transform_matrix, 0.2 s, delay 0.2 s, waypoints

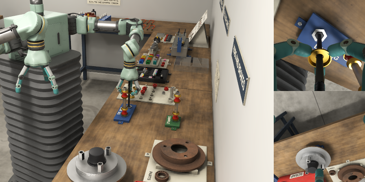R 383 -369 283, 0 0 -100, 55 84 0, 142, tips 0 -82 147, 71 41 147, -71 41 147. L 489 132 83, 0 0 -100, 99 -13 0, 28, tips 0 22 131, 19 -10 131, -19 -10 131. Base. Camera 1246 -1190 776, -43 81 -40, 87 49 3
right matrix: -0.838 0.545 0.004 0.383 0.545 0.838 0.000 -0.369 -0.003 0.002 -1.000 0.283; gripper: 0.142; thumb: 0.000 -0.082 0.147; index: 0.071 0.041 0.147; middle: -0.071 0.041 0.147
left matrix: 0.133 0.991 0.002 0.489 0.991 -0.133 -0.003 0.132 -0.003 0.002 -1.000 0.083; gripper: 0.028; thumb: 0.000 0.022 0.131; index: 0.019 -0.010 0.131; middle: -0.019 -0.010 0.131
base: 0.000 0.000 0.000

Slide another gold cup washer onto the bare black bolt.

right matrix: -0.841 0.542 0.005 0.383 0.542 0.841 0.001 -0.370 -0.004 0.004 -1.000 0.283
left matrix: 0.133 0.991 0.003 0.489 0.991 -0.133 -0.003 0.132 -0.003 0.004 -1.000 0.080; gripper: 0.013; thumb: 0.000 0.011 0.125; index: 0.004 -0.002 0.122; middle: -0.005 -0.001 0.121
